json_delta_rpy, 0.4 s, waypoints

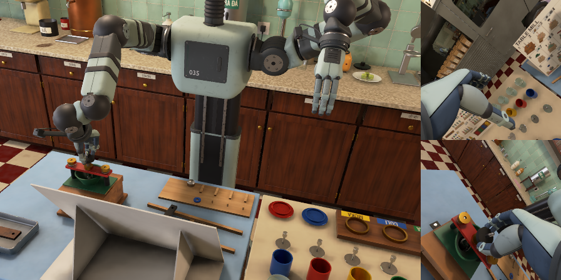R 466 -251 182, -1 -2 -100, -99 -15 1, 29, tips 12 19 104, 20 60 105, 5 61 105, -8 37 47. L 438 343 445, 0 0 -100, -100 0 0, 81, tips 13 10 103, 18 -89 104, 3 -89 105, -11 -90 102. Base. Camera 1241 282 776, -84 -19 -51, -25 97 6

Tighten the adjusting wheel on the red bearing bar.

{"right": {"position": {"x": 0.2, "y": -0.2, "z": -0.5}, "rotation": {"roll": 0.2, "pitch": 0.0, "yaw": -25.5}, "grip": 0.18, "thumb": {"thumb_x": 1.9, "thumb_y": 15.5, "thumb_z": -3.8}, "index": {"index_x": -0.6, "index_y": -7.5, "index_z": -2.0}, "middle": {"middle_x": 0.7, "middle_y": -8.7, "middle_z": -2.9}, "ring": {"ring_x": 0.0, "ring_y": 0.1, "ring_z": 0.0}}, "left": {"position": {"x": 0.2, "y": -0.7, "z": 0.0}, "rotation": {"roll": 0.1, "pitch": 0.0, "yaw": 0.0}}, "base": {"forward": 0.0, "left": 0.1, "turn_left": 0.0}}
